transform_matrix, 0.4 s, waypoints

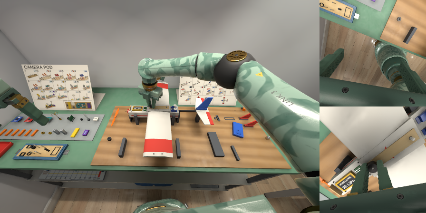R 561 -22 150, 0 0 -100, -58 -82 0, 18. L 365 342 330, 0 0 -100, 0 -100 0, 110. Base. Head -8 46. Camera 149 -11 565, 69 -10 -72, -14 -99 0
right matrix: 0.815 -0.579 0.001 0.561 -0.579 -0.815 0.000 -0.022 0.001 -0.001 -1.000 0.150; gripper: 0.018
left matrix: 1.000 0.004 0.001 0.365 0.004 -1.000 -0.004 0.342 0.001 0.004 -1.000 0.330; gripper: 0.110
base: 0.000 0.000 0.000
head: -0.138 0.805

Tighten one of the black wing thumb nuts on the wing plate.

right matrix: 0.335 -0.942 0.000 0.560 -0.942 -0.335 0.001 -0.023 -0.001 0.000 -1.000 0.147; gripper: 0.012
